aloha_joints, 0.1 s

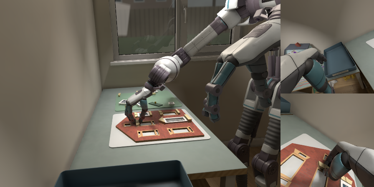R joints 51 27 -65 87 14 -73 71, 737 -86 35, 2 -2 -100, 97 -23 2, 11, tips 22 42 153, 29 72 155, 6 74 154. L joints 32 58 -15 102 52 -73 19, 673 483 282, 0 0 -100, -100 0 0, 119, tips 21 13 152, 30 -130 154, 6 -130 154. Torso joints 569. Base. Camera 977 780 418, -28 -92 -26, -95 30 -5
[0.558, 1.016, -0.260, 1.783, 0.905, -1.277, 0.333, 1.00, 0.021, 0.013, 0.152, 0.030, -0.130, 0.154, 0.006, -0.130, 0.154, 0.882, 0.478, -1.134, 1.519, 0.249, -1.281, 1.234, 0.09, 0.022, 0.042, 0.153, 0.029, 0.072, 0.155, 0.006, 0.074, 0.154, 0.569, 0.000, 0.000, 0.000]

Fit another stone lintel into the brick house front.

[0.560, 1.014, -0.262, 1.782, 0.904, -1.278, 0.332, 1.00, 0.021, 0.013, 0.152, 0.030, -0.130, 0.154, 0.006, -0.130, 0.154, 0.880, 0.476, -1.134, 1.512, 0.247, -1.276, 1.234, 0.00, 0.025, 0.059, 0.148, 0.029, 0.059, 0.150, 0.006, 0.070, 0.153, 0.569, 0.000, 0.000, 0.000]
